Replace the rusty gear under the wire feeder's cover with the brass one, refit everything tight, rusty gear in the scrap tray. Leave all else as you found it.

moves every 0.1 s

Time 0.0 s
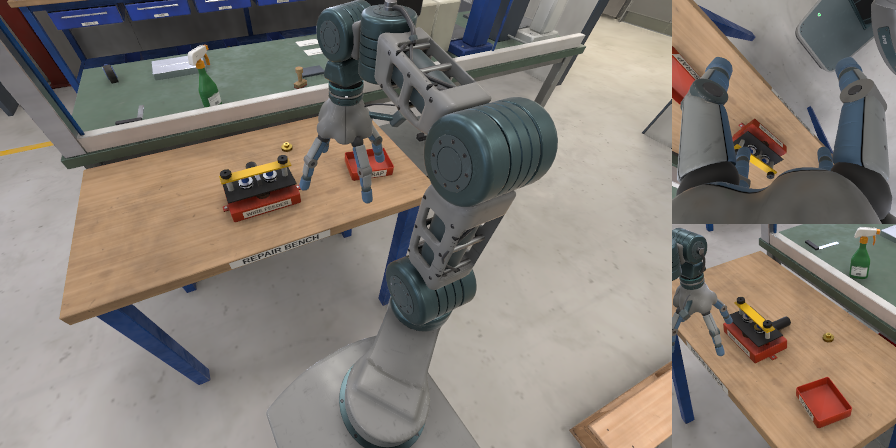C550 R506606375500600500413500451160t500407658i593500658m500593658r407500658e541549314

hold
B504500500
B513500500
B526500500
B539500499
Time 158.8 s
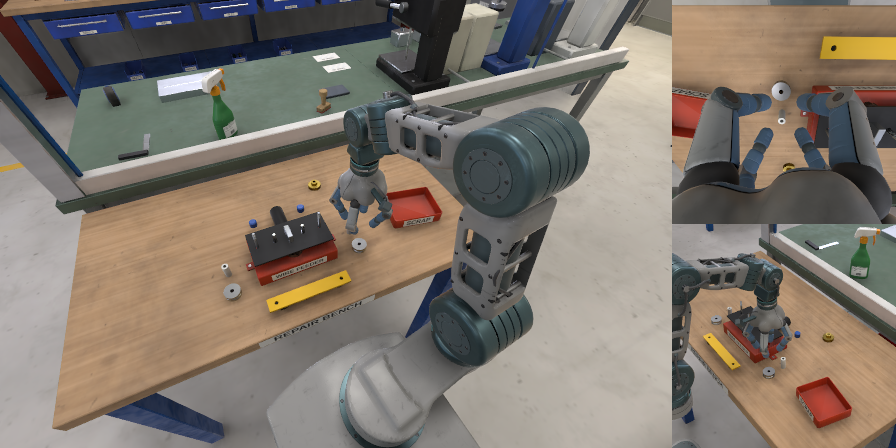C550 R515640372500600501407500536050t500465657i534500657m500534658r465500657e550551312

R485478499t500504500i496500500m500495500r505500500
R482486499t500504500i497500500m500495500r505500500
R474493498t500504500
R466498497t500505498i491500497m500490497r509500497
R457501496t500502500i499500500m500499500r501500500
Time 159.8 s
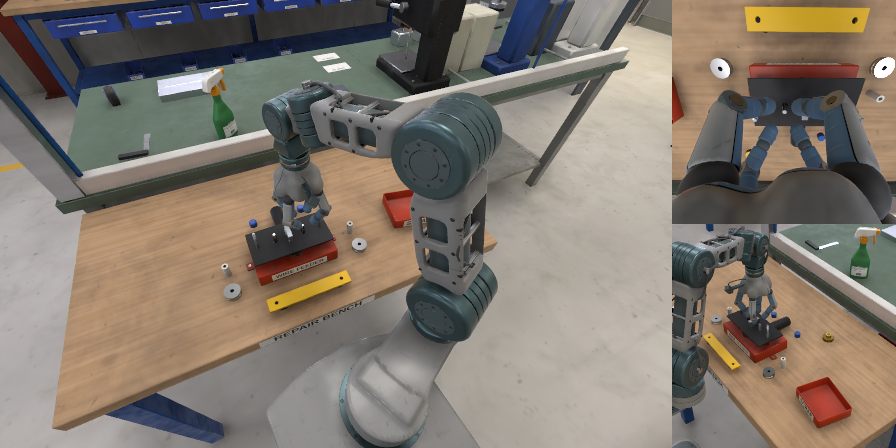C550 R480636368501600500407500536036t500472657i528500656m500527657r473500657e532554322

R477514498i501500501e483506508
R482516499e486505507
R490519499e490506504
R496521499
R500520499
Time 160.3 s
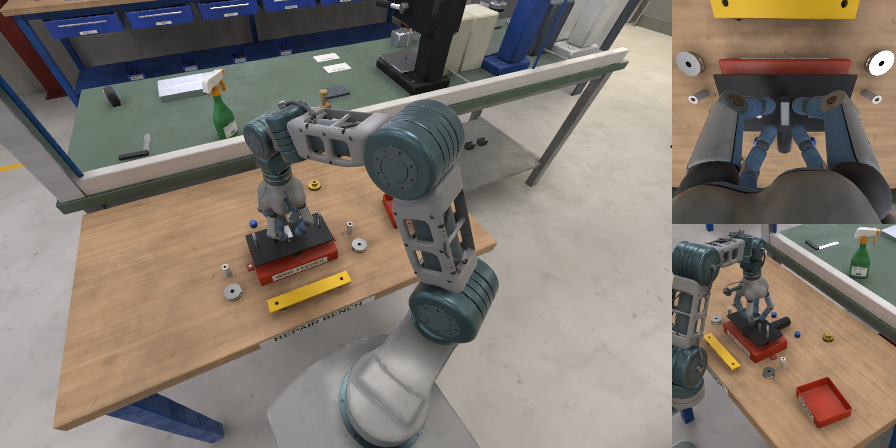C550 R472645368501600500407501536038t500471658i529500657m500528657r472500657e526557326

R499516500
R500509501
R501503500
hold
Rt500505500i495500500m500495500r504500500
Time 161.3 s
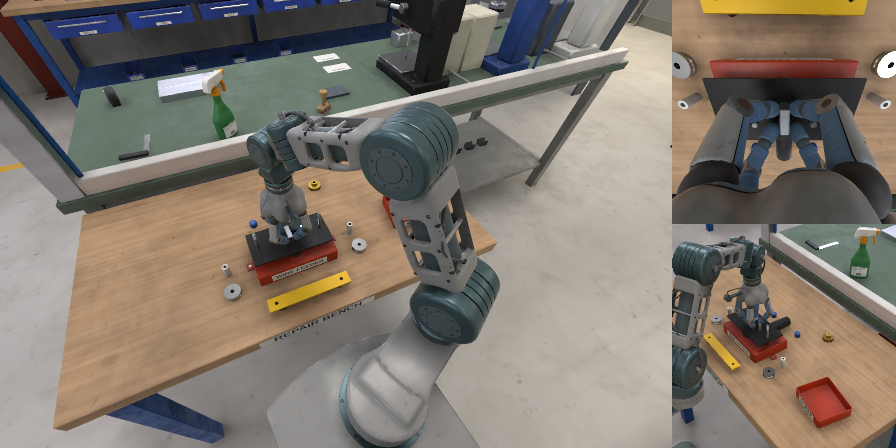C550 R471650368500600500407500536024t500480658i523500658m500522658r478500657e525558327

Rt500501500i500500499m500501500r504500501
Rt500500499i500500499m500501499r504500500
Rr505500500
Rt500511495i484500493m500484493r512500493
Rt500520490i471500485m500471485r524500485
Rt500526485i462500476m500463476r534500475
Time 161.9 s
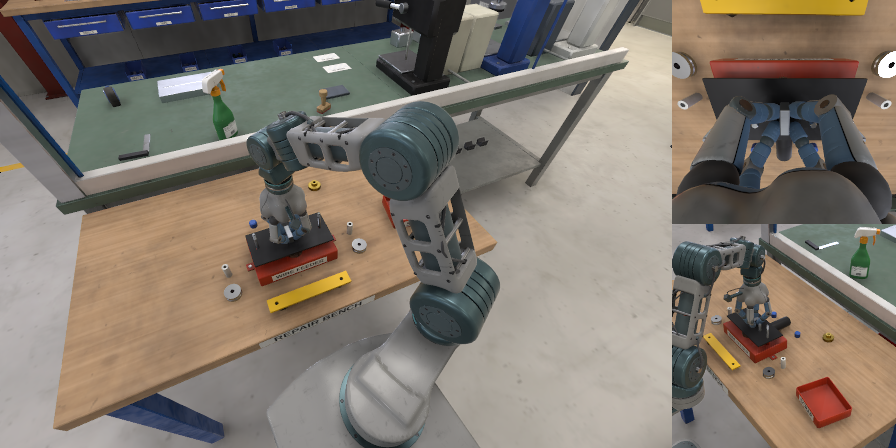C550 R472650368500600500407500536018t500483657i520500657m500520657r482500657e525558327

Ri464500477m500465477r533500477
Ri465500477
Rt500523486
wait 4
R500498500
hold
hold
hold
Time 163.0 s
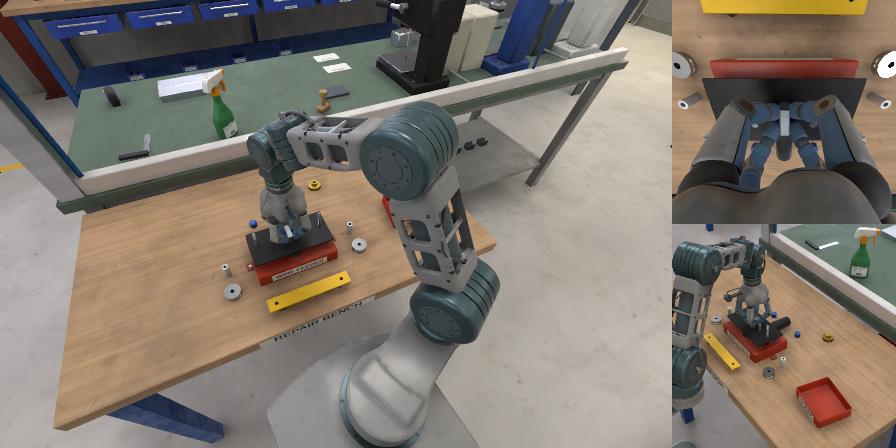C550 R472650368500600500407500536017t500484656i519500657m500519656r483500656e525558326

R500489500
R500479500
R500473500m499466477r531500478
R500471500
R500470500
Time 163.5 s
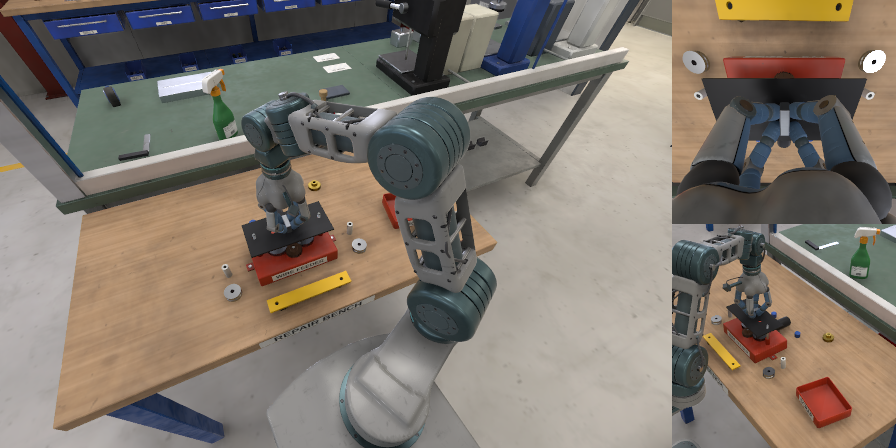C550 R472639368500600500407500536017t500484656i519500657m500519656r483500656e527556325

R498472500
R488478499
R477485498
R462490497
R451493497
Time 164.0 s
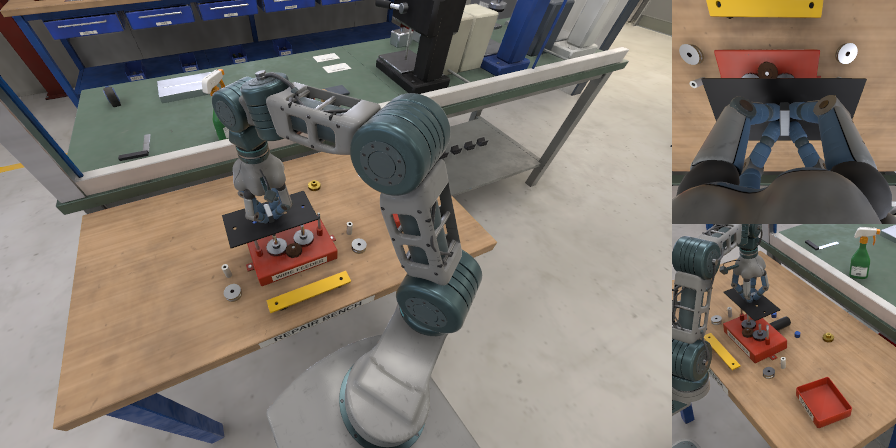C550 R460630367500600500407500536017t500484656i519500657m500519656r483500656e521556327

R444496496
R443498496i465500476m499465477r531500479e455516513
R443499496m499465477
R444500496m499465477
R444500496m499465477
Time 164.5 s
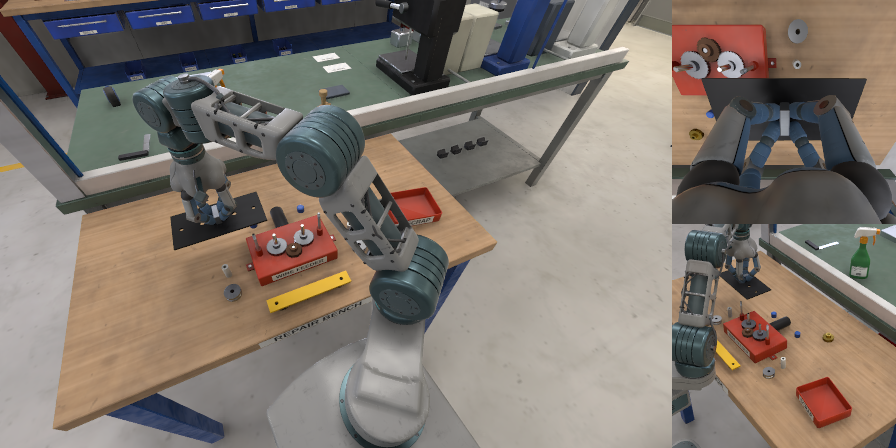C550 R429629365501600500407501536017t500484656i519500657m500519656r483500656e497564333

R448500496m499465477
R459501497m499465477
R470504498m498465477
R479510498m498465477
R484518499m498465477r530500480
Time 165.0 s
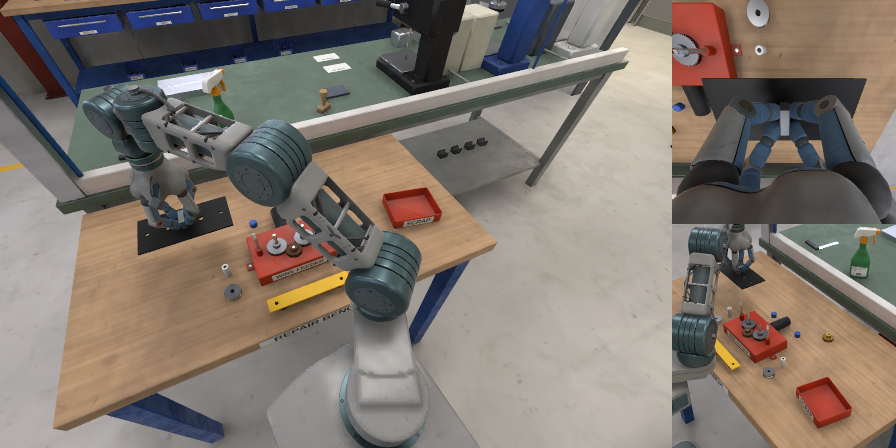C550 R411633363500600500407500536017t500484656i519500657m500519657r483500656e478570335

R487527499m498465477
R490535499m498465477
R493543499m498465477e494518503
R495548500m498465476e496519503
R498547500m498465476
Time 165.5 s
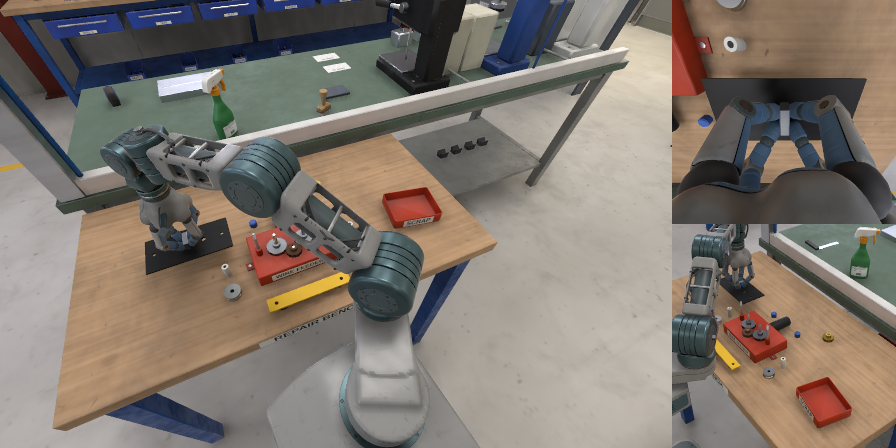C550 R407654363500600500407500536017t500484656i519500657m500519657r483500656e473578336

R499542500m498465476
R500530499m498465476
R500519500t500518490i472500483m498473483r523500486
R500508500t500506497i490500495m499490495r508500496
Rt500499500i501500500m500501500r499500500
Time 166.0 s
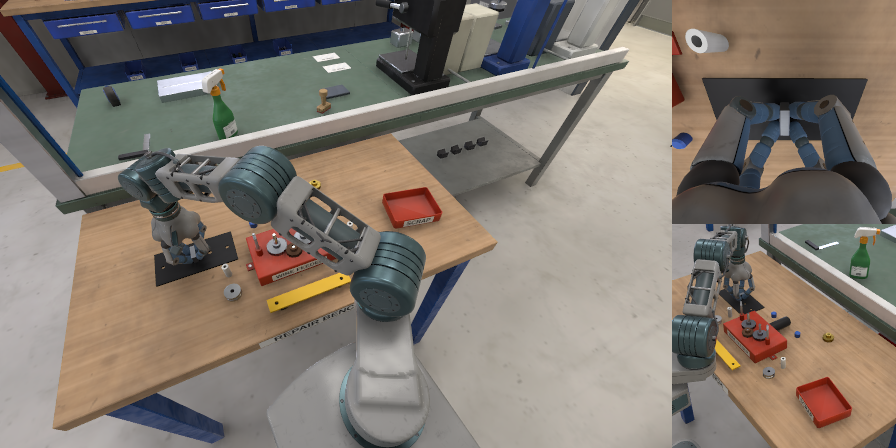C550 R406667363500600500407500536019t500482657i521500657m500521657r482500657e471583337

Rt500497500i503500500m500503500r497500500
R501499500t500495500i505500500m500505500r495500500
Rt500490500i509500500m500509500r491500500
Rt500489500i510500500m500510500r489500500
Rt500493500i506500500m500505500r493500500
Rt500498500i501500500m500501500
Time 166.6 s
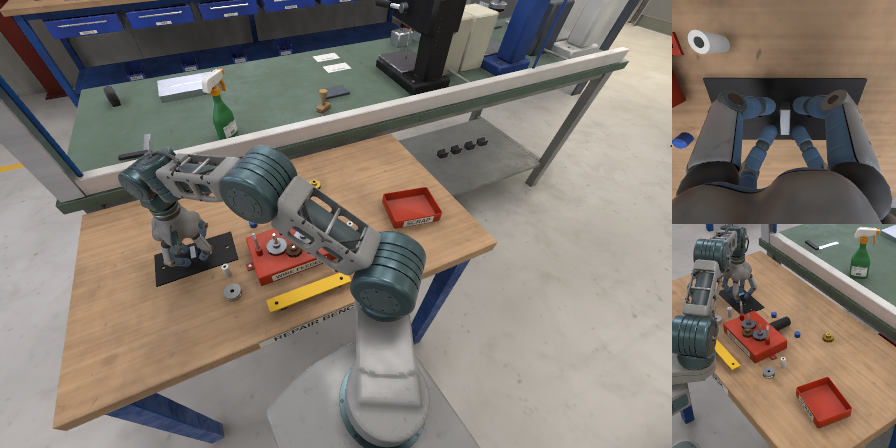C550 R406666363500600500407500536039t500471657i530500657m500530657r472500657e471583337

Rt500501501i498500501m500498501r500500501
hold
Ri499500500
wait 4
R500501500
hold
hold
hold
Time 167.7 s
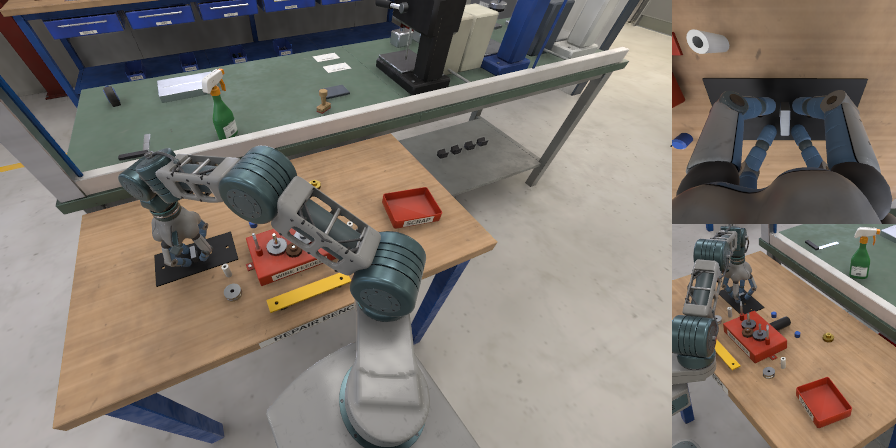C550 R406667363500600500407500536038t500472658i529500657m500528658r471500658e471583337

R500487500
R500473500500499500500
R501459500500496500500
R503451500500493500500
R505451500500491500500
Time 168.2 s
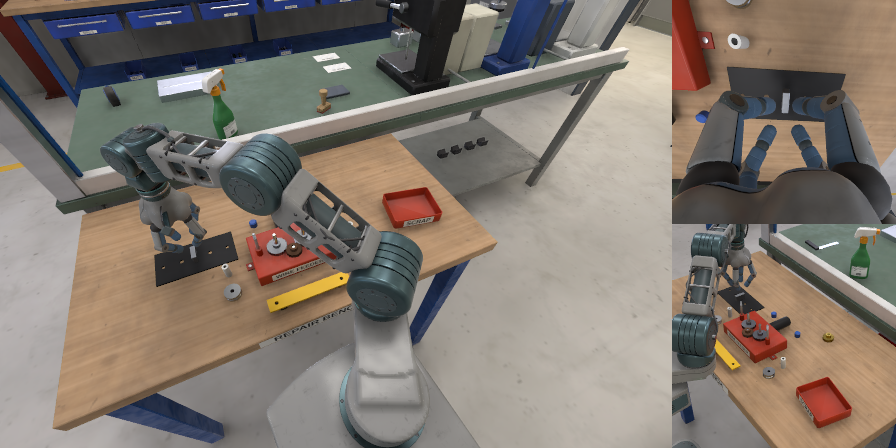C550 R407648363499600500404499529038t500472658i529500657m500528658r471500658e474577336

R508457500500490500500t500501500m500498500r501500500e508488498
R511465499500490499500t500506497i491500497m500490496r509500496e508492498
R513472499500490499500t500503500i497500500m500498500r503500500e510491498
R517481499499491500500t500508497i489500496m500489495r511500496e516490500
R521488500499491500500t500498501i502500501m500502501r498500501e521490499
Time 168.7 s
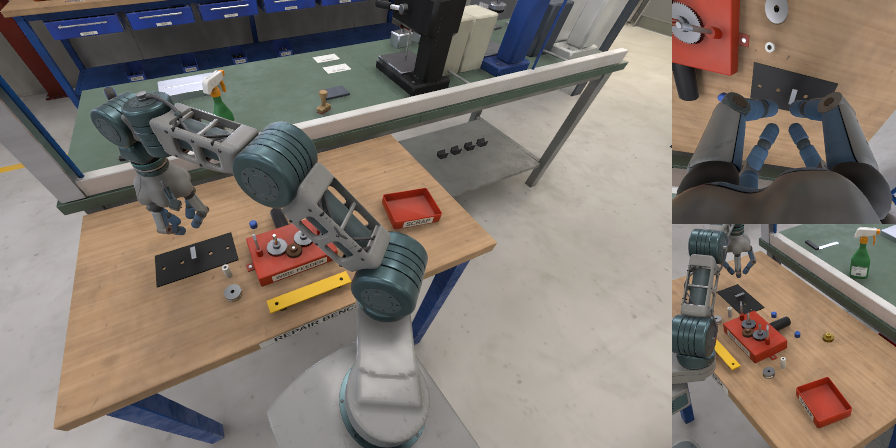C550 R414633363499600500401499511024t500478656i522500655m500521655r479500656e480570335

R531494500500490499500t500498501m500503501r498500501
R541497498500490499500r495500502
R551499498500491500500
R555500499500491500500i501500501
R554500498500490500500
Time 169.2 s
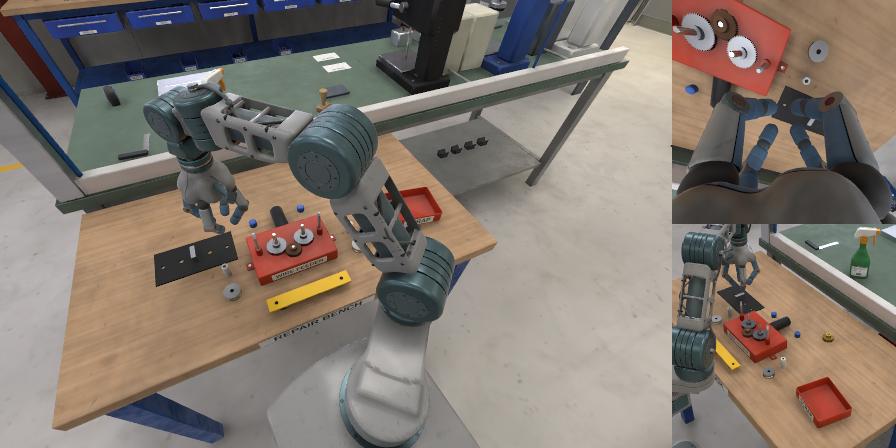C550 R439632362499600501400500493032t500474658i526500657m500525657r475500657e501562331

R551501498499490499500
R546502499499491499500
R543505499500491499500
R539508499500490500500
R535511499500490500500
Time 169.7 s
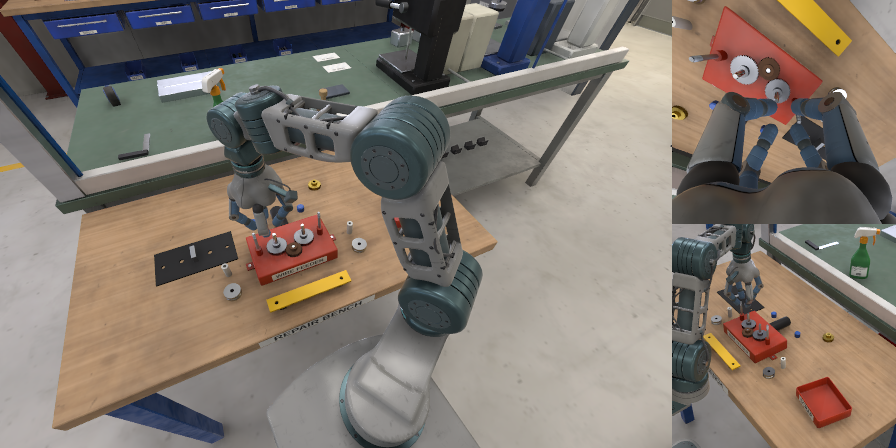C550 R462634362499600500403499475032t500474658i526500658m500525657r475500657e521556325

R530515500499491499500
R526518500500491499500
R520522499500491500500
R515524499500491500500
R510527500
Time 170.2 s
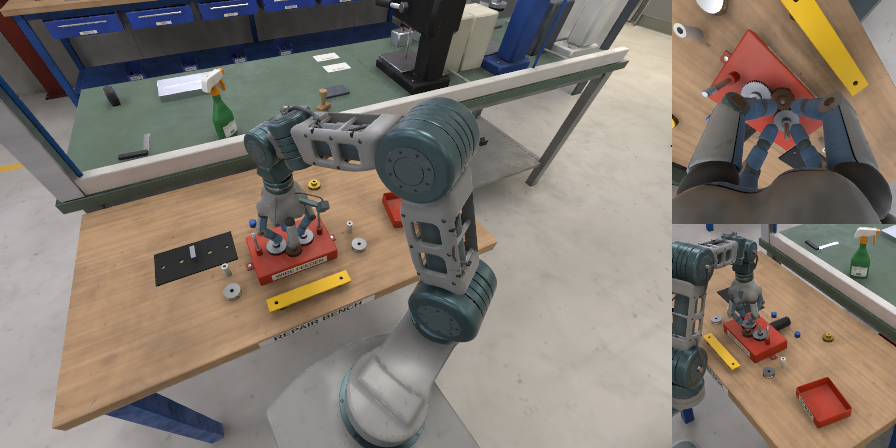C550 R473644361500600500408500460032t500474658i526500658m500525657r474500657e528555322

R505529500
R502525500500500500500e495507503
R501518500e496507502
R501509500
hold
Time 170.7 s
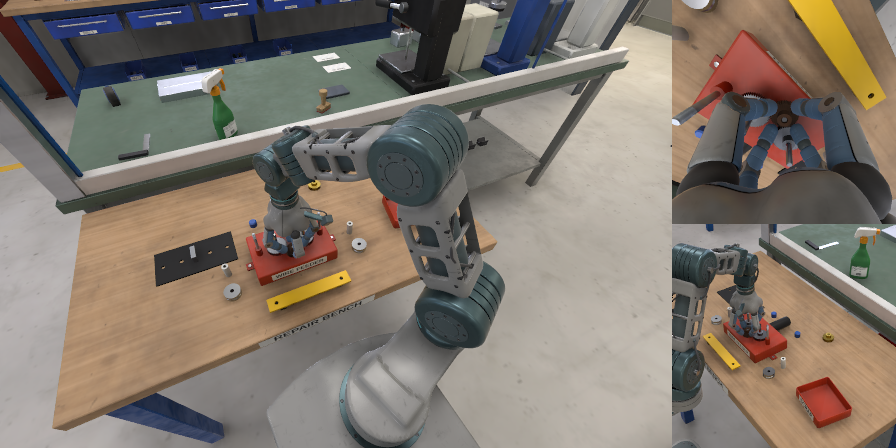C550 R474655361500600500409500459032t500475657i526500658m500525657r474500657e526558324

hold
Rt500504500i495500500m500496500r504500500
hold
Rt500504500i495500500m500496500r504500500
Rt500505500i495500500m500496500r504500500
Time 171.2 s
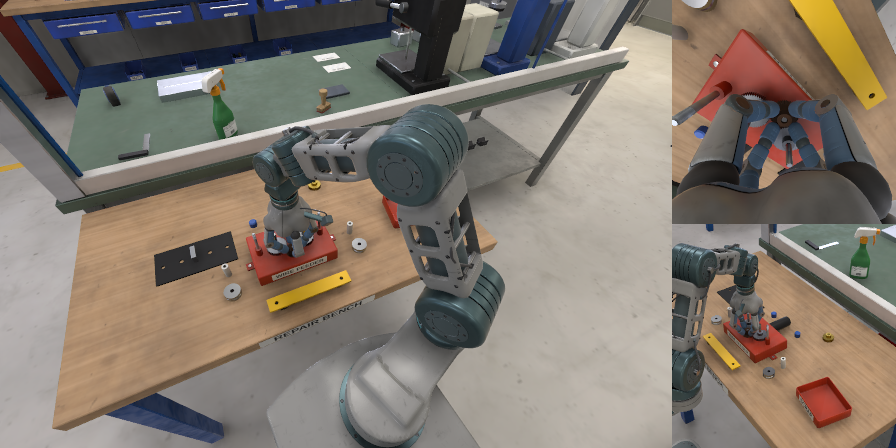C550 R474656361500600500409500459024t500479657i521500658m500522657r478500657e527558324

Ri495500500m500496500r504500500
Rt500505500i495500500m500496500r504500500
Rt500499500i499500500m500501500r504500500
Rt500506497i490500495m500491496r509500496
Rt500518490i472500483m500473484r526500484
Rt500527483i459500470m500461472r539500471
Rt500523486i465500476m500466478r533500477
hold
Rr533500478
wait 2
R500494500
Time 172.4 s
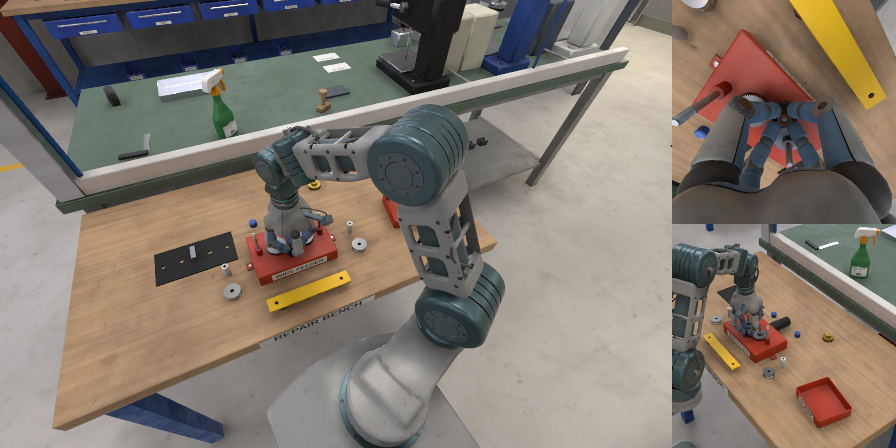C550 R474655361500600500409500459020t500481657i519500658m500520658r481500658e527558324

R500488500
R500482500t500526484i461500472m500463474r537500473
R500479500t500528482i458500468m500459470r540500469
R500477500t500531479i455500463m500456465r543500465
R501471500
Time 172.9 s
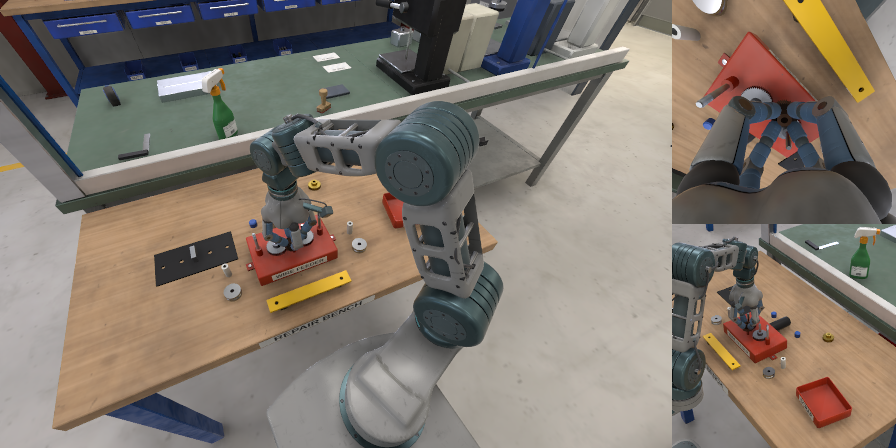C550 R474647361500600500409500459020t500481657i519500658m500520658r481500658e529556322

R504472502500502500500
R508475505500503500500
R514478507500504499500
R519480510500505499500
R523485513500505500500
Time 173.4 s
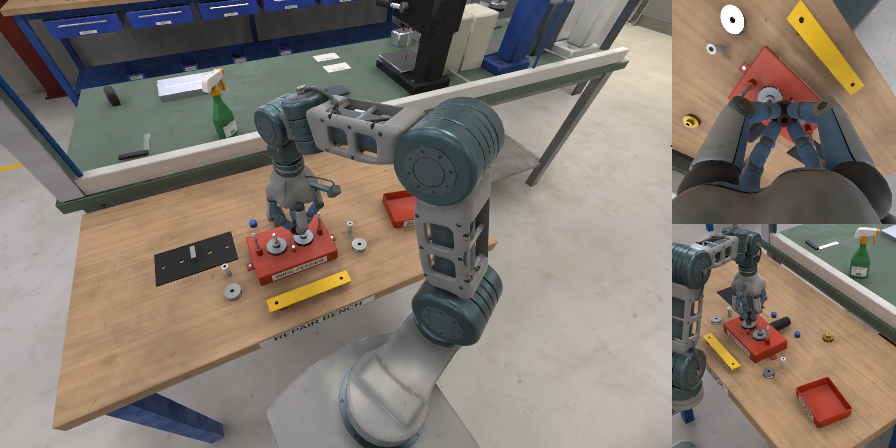C550 R479635364500600500407500464020t500481657i519500658m500520658r481500658e534553319

R528489516499504500500
R535494519499504500500
R541498522500505500500
R546500524501505500500
R548501526500504499500
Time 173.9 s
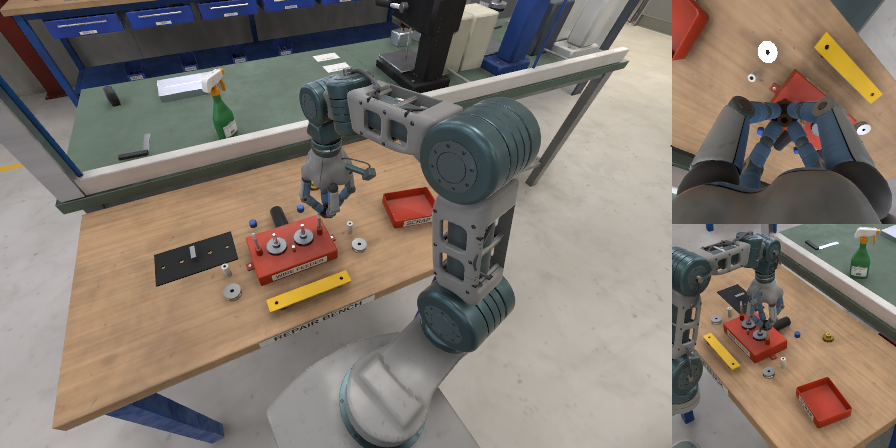C550 R499631375499600500404499473020t500481657i519500658m500520658r481500658e542552319

R548502527500504499500
R548503527500505500500
R548503525501505500500e514507507
R547504525501504500500
R544506523500504500500
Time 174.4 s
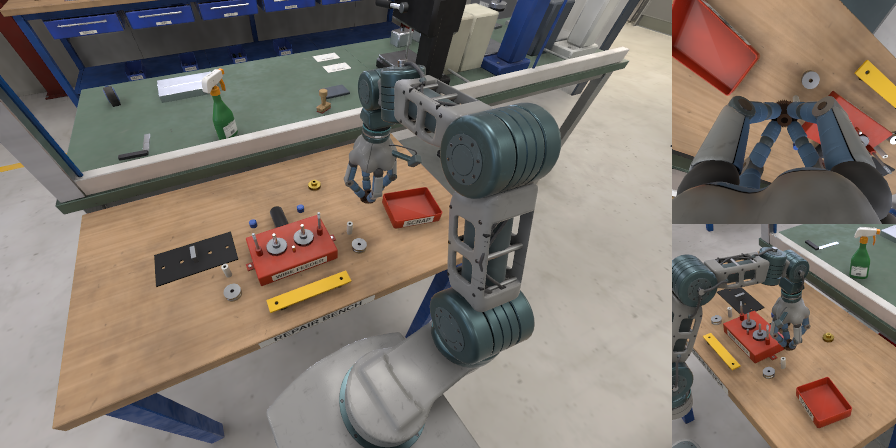C550 R525633389500600500402499481020t500481657i519500658m500520658r481500658e549555323

R541508523500505499500
R538509521501505499500
R535510519501505500500
R532511518501505500500
R528513516500504499500
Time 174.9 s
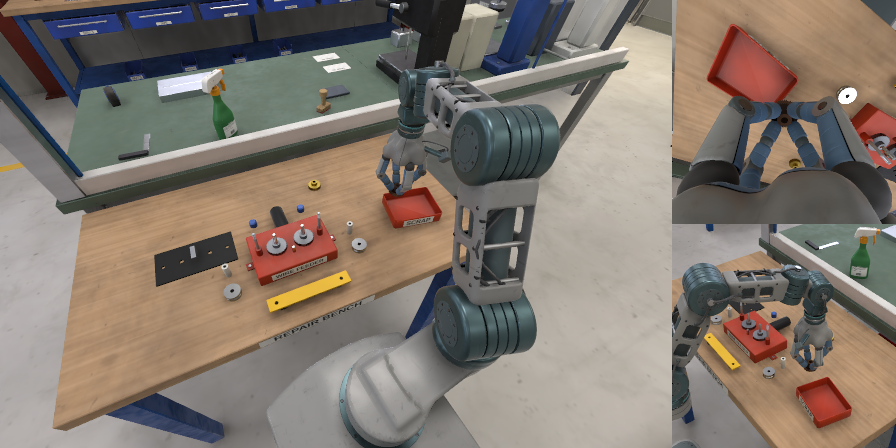C550 R545639400499600500401499489020t500481657i519500658m500520658r481500658e554559330

R523513513500504499500
R520515511500505500500
R517517509501505500500
R514519507501504500500
R508519505500504500500
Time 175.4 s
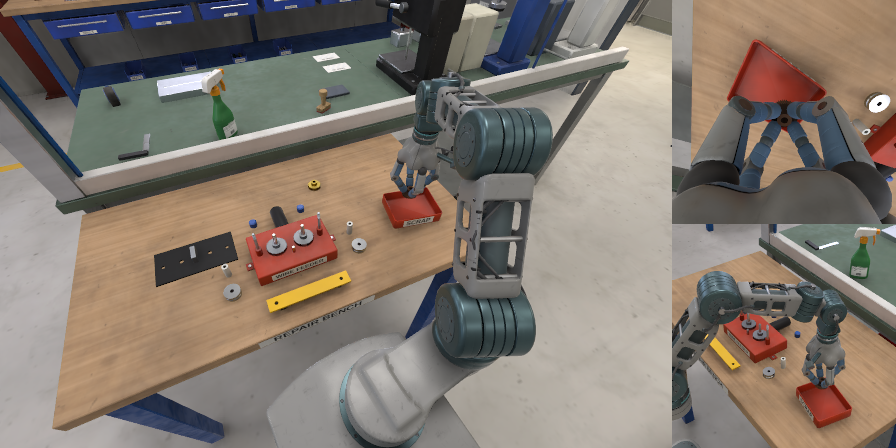C550 R555648406500600500400500497020t500481657i519500658m500520658r481500658e558563337

R505518503500504499500
R502511501500503499500
hold
hold
hold
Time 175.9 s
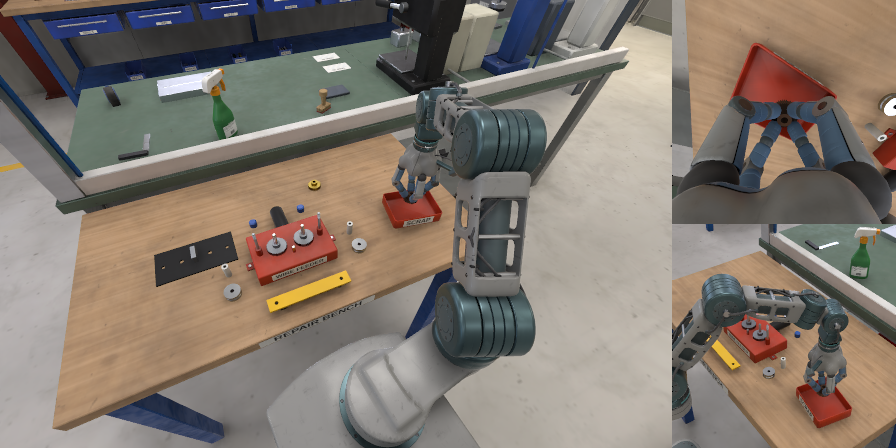C550 R557653407500600500400500502020t500481657i519500658m500520658r481500658e558564339

R499508500
R500517500e502507503
R500523500e502509504
R500524499
R499520500
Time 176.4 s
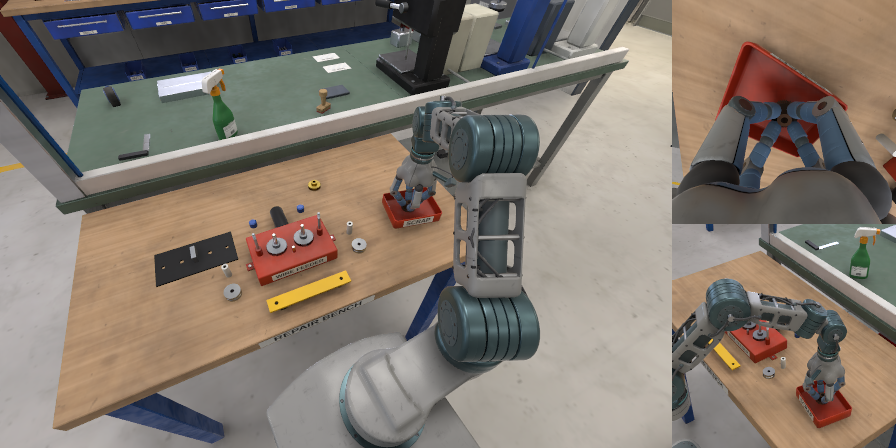C550 R557663407500600499400500502020t500481657i519500658m500520658r481500658e558568341

R500513500
R500506499
Ri455500464m500456466
Rt500522486i465500475m500466477r533500476
Rt500506495i487500491m500487492r512500492
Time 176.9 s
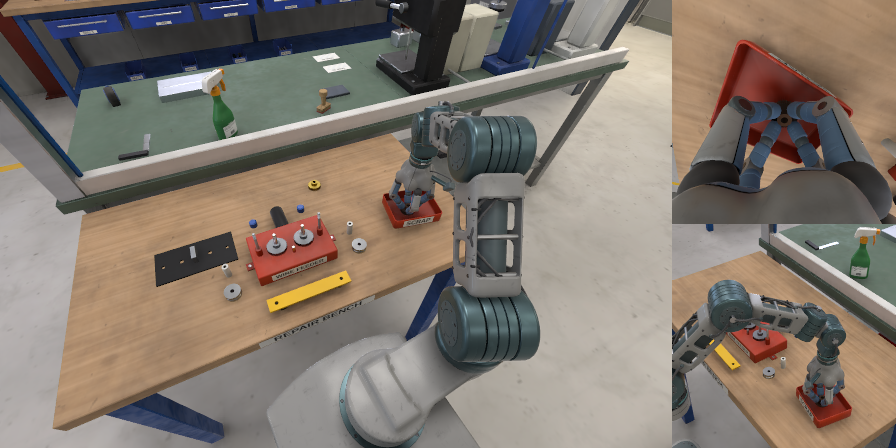C550 R557665407500600500400500501020t500481657i519500658m500520658r481500658e558569342

Rt500494499i505500498m500504499r495500499
Rt500492501i508500499m500507500r492500500
R500499500t500491502i509500501m500508501r491500501
Rt500495501i506500501m500506501r494500501
Rt500499500i502500500m500502500r498500500
